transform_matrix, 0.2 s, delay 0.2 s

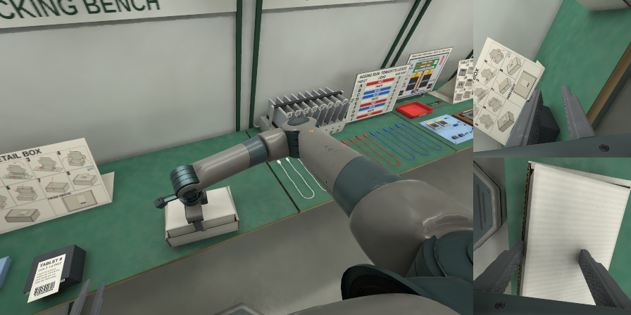R 500 -9 111, 15 -1 -99, 98 -9 15, 85. L 385 327 98, 96 -5 -29, -26 -59 -76, 30. Base. Camera 131 -25 773, 65 -24 -72, -34 -94 0
right matrix: 0.090 0.985 0.148 0.500 0.996 -0.089 -0.013 -0.009 0.001 0.148 -0.989 0.111; gripper: 0.085
left matrix: 0.134 -0.255 0.957 0.385 -0.804 -0.593 -0.045 0.327 0.580 -0.763 -0.285 0.098; gripper: 0.030
base: 0.000 0.000 0.000

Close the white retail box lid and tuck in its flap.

right matrix: 0.085 0.996 0.038 0.482 0.996 -0.085 -0.001 -0.008 0.002 0.038 -0.999 0.092; gripper: 0.125
left matrix: 0.039 -0.306 0.951 0.369 -0.996 -0.087 0.013 0.458 0.078 -0.948 -0.308 0.082
